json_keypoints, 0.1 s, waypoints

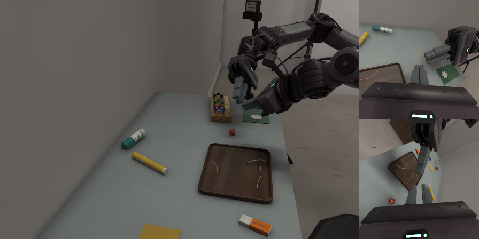R 600 126 136, 8 88 -47, 48 38 79, 13. L 572 178 137, 63 -53 -57, -46 -84 28, 1. Camera 591 947 462, 19 -87 -44, -98 -22 0
{"right": {"points": [590.1, 20.7, 193.3, 592.4, 119.6, 123.4, 608.2, 132.1, 149.5]}, "left": {"points": [496.5, 241.1, 205.5, 567.3, 168.8, 140.1, 576.8, 186.4, 134.3]}}

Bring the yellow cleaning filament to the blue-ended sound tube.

{"right": {"points": [616.8, 32.8, 193.3, 600.0, 128.1, 120.5, 616.5, 143.6, 144.4]}, "left": {"points": [496.1, 241.0, 206.0, 566.2, 167.4, 141.1, 577.5, 188.6, 134.1]}}
